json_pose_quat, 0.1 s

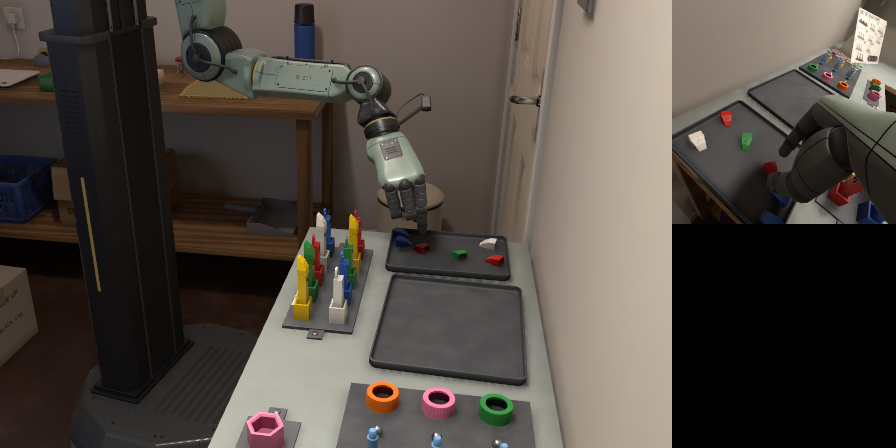R 607 -107 67, 24 11 -96, 43 -90 0, 14, tips 19 33 149, 20 79 150, 8 52 89, -13 48 79. Base. Camera 864 -1290 617, -30 85 -42, 94 34 1
{"arm": {"position": [0.607, -0.107, 0.067], "rotation": [0.029, -0.967, -0.218, -0.130], "gripper": 0.014, "thumb": [0.019, 0.033, 0.149], "index": [0.020, 0.079, 0.150], "middle": [0.008, 0.052, 0.089], "ring": [-0.013, 0.048, 0.079]}, "base": [0.000, 0.000, 0.000]}

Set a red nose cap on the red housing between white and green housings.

{"arm": {"position": [0.606, -0.105, 0.066], "rotation": [0.013, -0.981, -0.103, -0.163], "middle": [0.008, 0.053, 0.089]}}
